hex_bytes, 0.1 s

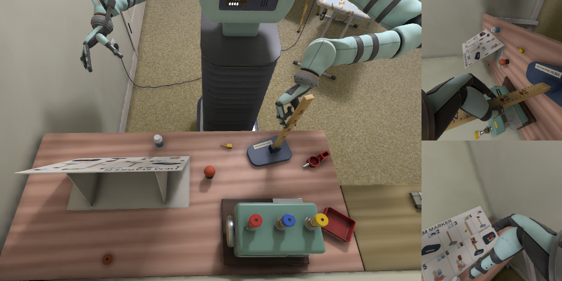R -323 519 546, 51 42 -75, -81 -7 -59, 81, tips 13 -10 103, 18 89 104, 3 90 105. L 238 567 353, 19 71 -68, 96 0 27, 9, tips 13 -23 104, 13 -51 106, 6 -38 52. Base. Camera 757, 1 89 46, 100 -1 0

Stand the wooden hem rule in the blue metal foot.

8008008008008008000008008008008008008008008008008167FE812800800800FFF800800800800800800800800800800800800
